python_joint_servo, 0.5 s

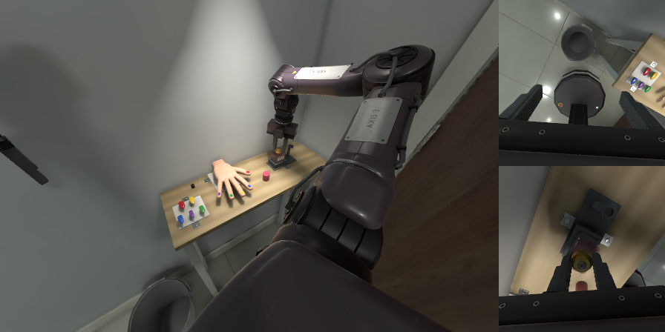R joints 13 118 -32 87 -74 28 163, 315 -634 889, 0 0 -100, -99 -12 0, 29. L joints 149 -8 -136 66 -77 73 145, 512 19 1107, 0 0 -100, 0 -100 0, 110. Torso joints 592. Base. Head -57 41. Camera 100 -73 1310, 41 -62 -67, -83 -55 0
right.servo_j([0.224, 2.060, -0.555, 1.517, -1.293, 0.489, 2.843])
right.gripper.move(0.029)
left.servo_j([2.595, -0.134, -2.380, 1.144, -1.340, 1.282, 2.539])
left.gripper.move(0.110)
torso.move(0.592)
base.move(0.000, 0.000, 0.000)
head.move(-0.988, 0.724)

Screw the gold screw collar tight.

right.servo_j([0.229, 2.057, -0.558, 1.518, -1.296, 0.485, 2.872])
right.gripper.move(0.040)
left.servo_j([2.595, -0.133, -2.380, 1.145, -1.340, 1.282, 2.539])
head.move(-0.985, 0.723)
